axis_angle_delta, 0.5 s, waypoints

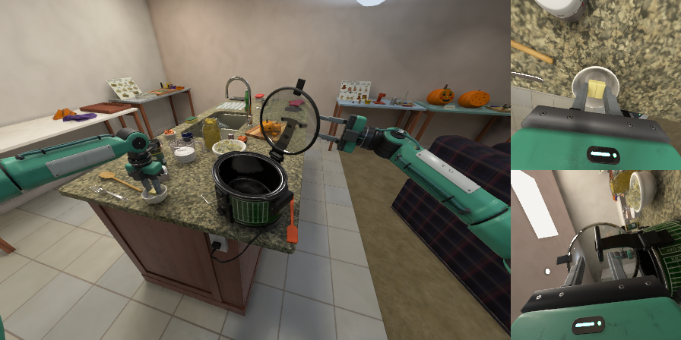R 733 -100 290, 27 96 10, -12 14 -98, 44. L 577 496 52, 0 0 -100, 0 -100 0, 30. Base. Camera 143 17 490, 82 15 -56, 18 -98 0

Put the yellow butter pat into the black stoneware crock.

right position: 0.0 0.0 0.0
left position: 0.2 -0.9 13.6; rotation: -0.20 0.98 0.07 0.2; gripper: 2.9
base: 0.0 0.0 0.0
